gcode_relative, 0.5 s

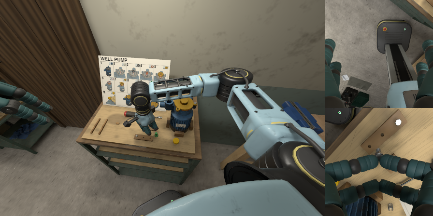R 429 -85 902, 1 0 -100, 96 28 1, 0, tips 19 -8 109, 19 9 109, -19 6 107, -19 -6 108. L 362 197 1205, 0 0 -100, 0 -100 0, 112, tips 19 66 131, 19 -66 131, -19 -66 131, -19 66 131. Base. Head -24 49. Camera 125 -31 1392, 60 -27 -75, -41 -91 0

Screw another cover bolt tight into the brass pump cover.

T1 G91 G1 X1.2 Y-17.3 Z55.4 A-0.1 B0.6 C41.7 S0.0
T1 M100 (thumb) 0.0 1.2 -1.7
T1 M100 (index) 0.0 -1.9 -1.8
T1 M100 (middle) 0.0 -1.3 -1.1
T1 M100 (ring) 0.0 2.1 -1.4
